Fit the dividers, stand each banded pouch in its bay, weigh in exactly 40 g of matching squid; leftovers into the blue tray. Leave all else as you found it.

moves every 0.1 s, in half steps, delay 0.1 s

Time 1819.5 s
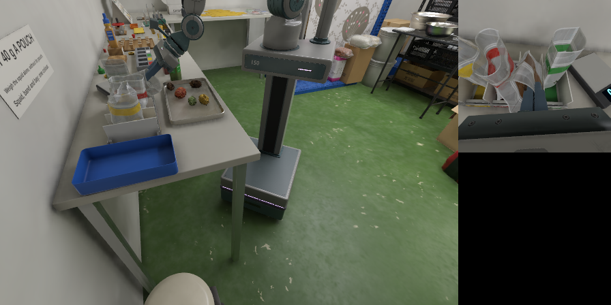C541 R430570427426564480461482590001e497452457

R497476497e517480523
Re508492508
hold
hold
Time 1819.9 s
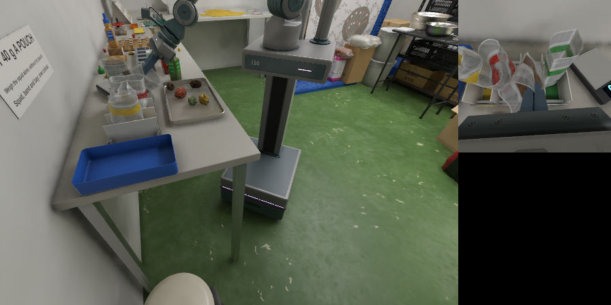C541 R429567426431569480462488592001e500447463

hold
hold
hold
hold
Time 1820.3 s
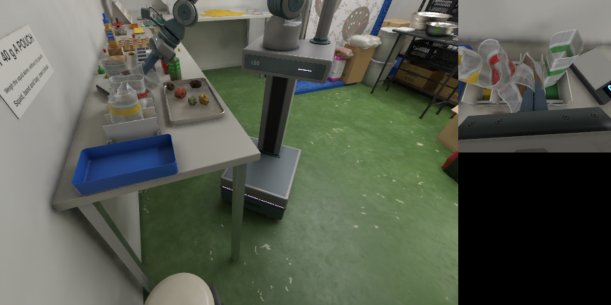C541 R429567426431569480462488592001e500447463

hold
hold
hold
hold
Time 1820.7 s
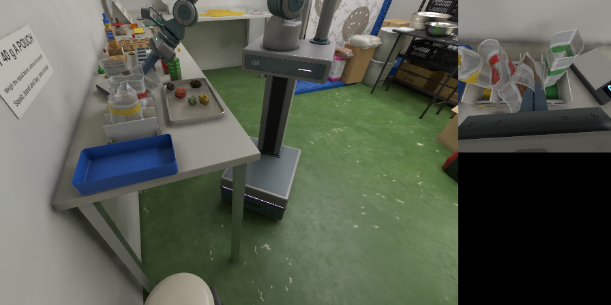C541 R429567426431569480462488592001e500447463

hold
hold
hold
hold
